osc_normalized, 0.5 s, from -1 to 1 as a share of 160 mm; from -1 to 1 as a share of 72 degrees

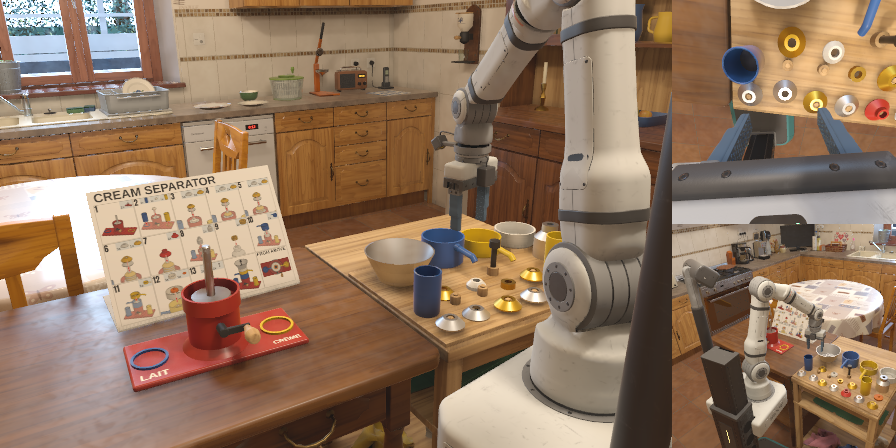R 412 -170 213, -1 0 -100, 5 -100 0, 72. Base. Camera -256 676 582, 75 -57 -33, -61 -79 -3

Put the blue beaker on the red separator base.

[0.217, 0.347, -0.296, -0.004, 0.003, 0.010, -0.31, 0.000, 0.000, 0.000]
